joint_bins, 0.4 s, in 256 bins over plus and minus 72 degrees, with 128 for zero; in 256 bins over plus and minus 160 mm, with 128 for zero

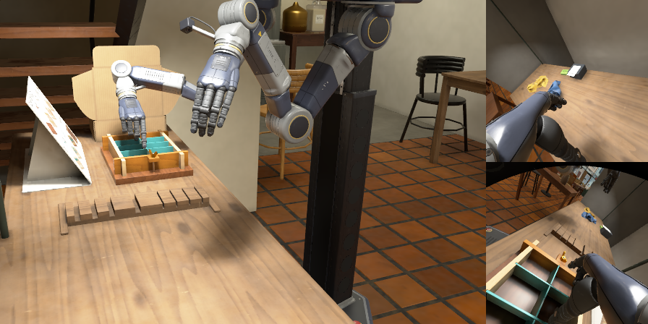R joints 47 34 -12 66 48 -113 -99, 434 -364 860, -1 8 -100, 24 97 8, 67, tips 15 -9 124, 18 104 125, 6 44 79, -10 40 66, -22 39 59. L joints -13 46 6 98 -28 -111 35, 553 197 1071, 9 -12 -99, -74 -67 2, 96, tips 15 12 123, 21 -106 124, 4 -106 125, -13 -107 122, -28 -104 102. Torso joints 624. Base. Camera 1083 1003 1328, -58 -74 -34, -79 61 3

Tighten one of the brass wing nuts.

128 129 128 129 129 127 129 161 128 138 129 128 121 130 128 129 125 128 128 128 128 128 128 128 128 128 128 128 128 128 255 128 128 128 128 128 128 128 128 128 128 128 128 128 128 128 128 128 128 128
